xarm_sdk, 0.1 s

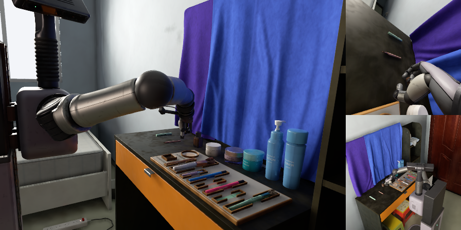R 522 -86 801, -1 -1 -100, 67 75 -1, 9, tips 14 24 90, 15 54 91, 5 37 62, -8 34 55. Base. Camera 6 -849 1061, 51 84 -18, 86 -51 3
arm.set_servo_cartesian([521.9, -86.5, 801.4, -179.2, 0.3, 138.2])
arm.set_gripper_position(92)
arm.move_thumb(14.4, 24.1, 90.4)
arm.move_index(14.6, 54.2, 91.4)
arm.move_middle(5.4, 36.6, 62.4)
arm.move_ring(-8.3, 33.9, 55.3)
base.move(0.0, 0.0, 0.0)

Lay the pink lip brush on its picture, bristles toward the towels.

arm.set_servo_cartesian([535.4, -11.7, 791.7, -179.8, 0.0, 163.2])
arm.set_gripper_position(96)
arm.move_thumb(14.3, 24.3, 90.4)
arm.move_middle(5.4, 36.7, 62.6)
arm.move_ring(-8.3, 34.2, 55.6)
